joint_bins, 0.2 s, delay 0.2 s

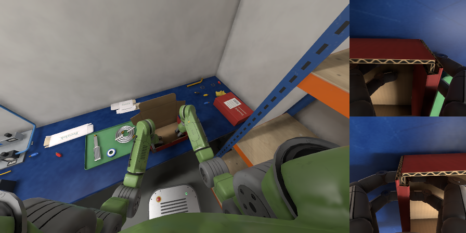R joints -7 -15 56 59 137 125 40, 478 -142 6, 0 2 -100, -24 97 2, 6, tips 18 -14 126, 18 8 123, -18 8 123, -18 -14 125. L joints -19 -5 18 96 126 141 68, 423 78 0, 1 -1 -100, -23 97 -1, 36, tips 18 27 130, 18 -25 130, -18 -25 130, -18 27 131. Torso joints 698. Base. Head -10 54. Camera 103 -13 755, 58 -10 -81, -17 -99 0

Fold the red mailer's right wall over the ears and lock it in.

138 131 127 125 140 133 118 1 128 128 128 128 128 128 128 128 128 128 128 128 128 128 128 128 128 128 128 82 128 128 128 128 128 128 128 128 128 128 128 128 128 128 128 128 128 128
